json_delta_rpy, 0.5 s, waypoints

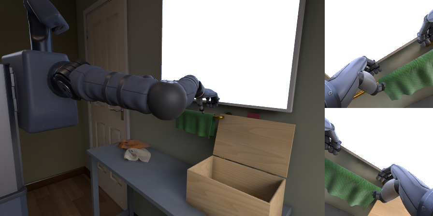R 593 -419 371, 49 7 -87, 87 -12 48, 35, tips 15 22 125, 21 72 126, 4 72 125, -13 72 122, -27 74 109. L 618 -240 371, 46 -20 -87, -87 12 -48, 35, tips 15 -22 124, 21 -72 125, 4 -72 125, -13 -72 122, -28 -74 109. Camera -224 -815 506, 77 62 -15, 63 -77 1

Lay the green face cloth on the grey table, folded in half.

{"right": {"position": {"x": 19.0, "y": -4.5, "z": -35.7}, "rotation": {"roll": 0.0, "pitch": 0.1, "yaw": -0.5}, "thumb": {"thumb_x": -0.1, "thumb_y": 0.2, "thumb_z": 0.0}, "index": {"index_x": 0.0, "index_y": 0.1, "index_z": 0.0}, "middle": {"middle_x": 0.0, "middle_y": 0.4, "middle_z": 0.1}, "ring": {"ring_x": 0.0, "ring_y": 0.7, "ring_z": 0.0}, "little": {"little_x": 0.1, "little_y": 0.3, "little_z": 0.0}}, "left": {"position": {"x": 19.5, "y": -0.5, "z": -35.2}, "rotation": {"roll": -0.6, "pitch": -0.1, "yaw": 0.0}, "thumb": {"thumb_x": 0.2, "thumb_y": -0.1, "thumb_z": 0.4}, "middle": {"middle_x": 0.0, "middle_y": 0.2, "middle_z": -0.1}, "ring": {"ring_x": 0.0, "ring_y": 0.1, "ring_z": 0.0}, "little": {"little_x": 0.1, "little_y": -0.5, "little_z": 0.0}}}
